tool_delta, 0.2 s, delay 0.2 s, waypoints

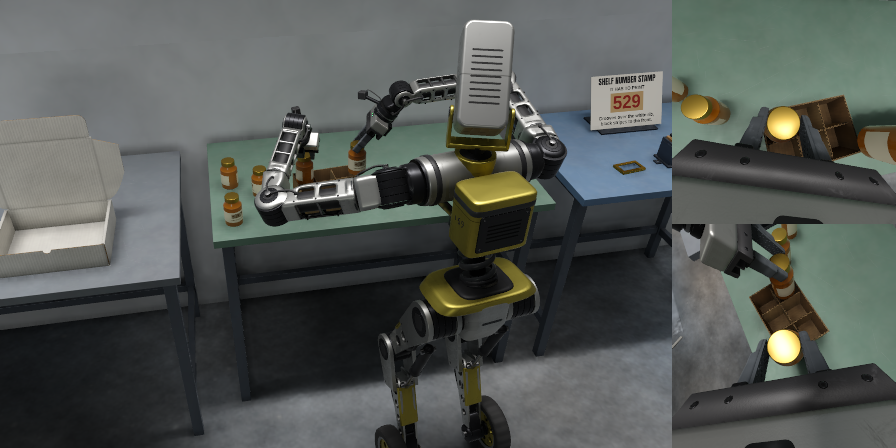R 71 961 1700, -58 81 3, 5 0 100, 42. L -93 1012 1722, 8 81 58, 99 0 -13, 42. Base. Camera 1174, 0 60 80, 100 -1 0

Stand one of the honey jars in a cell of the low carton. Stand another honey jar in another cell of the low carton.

R501500498500500500489 L471500540501501500488 B500500500
